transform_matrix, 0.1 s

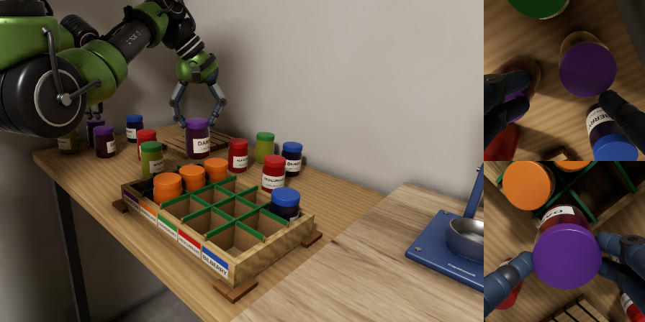R 434 -114 180, 0 0 -100, -82 58 0, 46, tips 0 -31 144, 12 32 146, -12 32 146. L 376 309 122, 0 -1 -100, 60 80 -1, 56, tips 0 37 146, 12 -36 147, -12 -36 146. Base. Camera -22 -689 380, 67 63 -38, 70 -71 5
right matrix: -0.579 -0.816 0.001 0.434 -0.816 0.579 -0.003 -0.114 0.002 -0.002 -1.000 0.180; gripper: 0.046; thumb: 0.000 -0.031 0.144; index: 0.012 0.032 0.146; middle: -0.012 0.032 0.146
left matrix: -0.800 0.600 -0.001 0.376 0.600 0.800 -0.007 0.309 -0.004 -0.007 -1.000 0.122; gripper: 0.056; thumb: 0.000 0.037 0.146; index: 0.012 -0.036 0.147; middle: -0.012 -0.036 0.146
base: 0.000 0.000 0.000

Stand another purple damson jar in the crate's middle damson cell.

right matrix: -0.571 -0.821 -0.003 0.432 -0.821 0.571 0.004 -0.113 -0.001 0.005 -1.000 0.158; gripper: 0.032; thumb: 0.000 -0.004 0.134; index: 0.012 0.009 0.140; middle: -0.012 0.009 0.140
left matrix: -0.821 0.571 -0.004 0.380 0.571 0.821 0.000 0.334 0.004 -0.003 -1.000 0.121; index: 0.012 -0.037 0.147
